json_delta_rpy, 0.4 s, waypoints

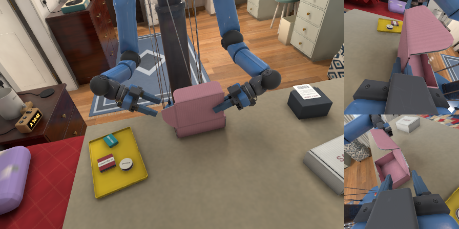R 568 -162 187, 21 84 -50, 94 -31 -12, 55. L 589 72 141, -2 -91 -41, -100 0 4, 9. Base. Camera 1227 -103 716, -75 0 -66, 12 98 -14

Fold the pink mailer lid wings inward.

{"right": {"position": {"x": 45.5, "y": -23.1, "z": -36.5}, "rotation": {"roll": 3.1, "pitch": -3.2, "yaw": 11.1}}, "left": {"position": {"x": 0.2, "y": 0.2, "z": -1.3}, "rotation": {"roll": 0.1, "pitch": 0.0, "yaw": 0.0}, "grip": 0.00}}
